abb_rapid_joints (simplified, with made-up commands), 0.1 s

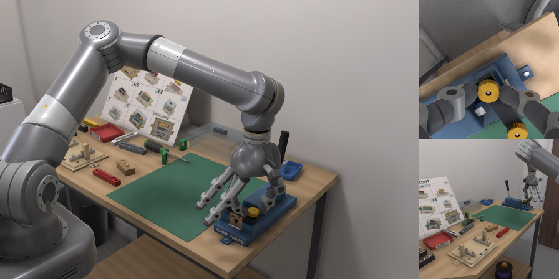R joints -31 59 -89 112 33 93 105, 483 -233 85, 0 0 -100, -86 51 0, 24, tips 0 -26 174, 30 119 162, 0 21 176, -30 122 160. Torso joints 662. Camera -176 -710 637, 66 62 -42, 68 -73 0
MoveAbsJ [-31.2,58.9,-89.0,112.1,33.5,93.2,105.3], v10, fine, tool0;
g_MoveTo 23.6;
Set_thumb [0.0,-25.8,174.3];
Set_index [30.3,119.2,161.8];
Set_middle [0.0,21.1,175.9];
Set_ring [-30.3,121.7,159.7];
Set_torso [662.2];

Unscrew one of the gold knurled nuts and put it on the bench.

MoveAbsJ [-31.2,58.9,-88.9,111.9,33.4,93.2,105.3], v10, fine, tool0;
g_MoveTo 37.3;
Set_thumb [0.0,-31.8,176.3];
Set_index [30.3,124.5,157.6];
Set_middle [0.0,31.1,178.9];
Set_ring [-30.3,124.9,157.3];
